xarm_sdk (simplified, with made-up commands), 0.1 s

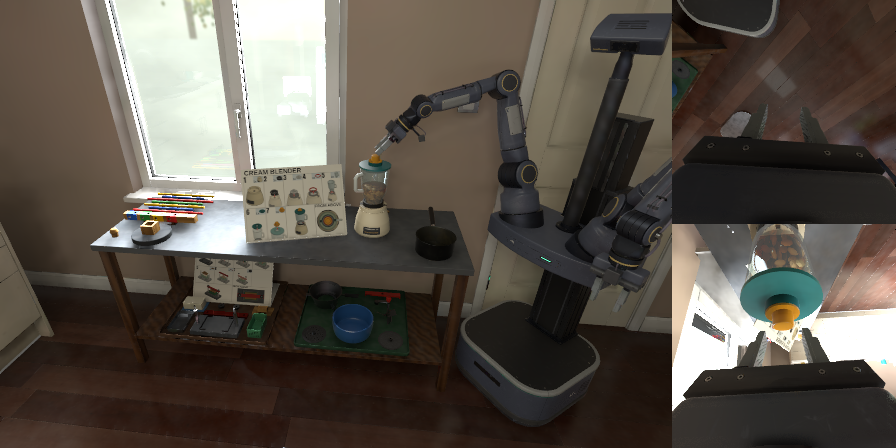R 504 -509 361, 56 -36 -74, 54 84 0, 50. L 334 323 147, 3 0 -100, -9 100 0, 46. Base. Camera 1348 659 811, -43 -77 -48, -87 49 0
right.set_servo_cartesian([504.1, -508.8, 361.0, 180.0, 41.9, 147.3])
right.set_gripper_position(383)
left.set_servo_cartesian([334.1, 322.9, 146.7, 179.9, 1.7, -174.6])
left.set_gripper_position(359)
base.move(0.0, 0.0, 0.0)

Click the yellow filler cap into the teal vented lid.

right.set_servo_cartesian([473.4, -488.2, 371.0, 180.0, 41.9, 147.3])
left.set_servo_cartesian([333.9, 322.8, 146.9, 180.0, 1.7, -174.6])
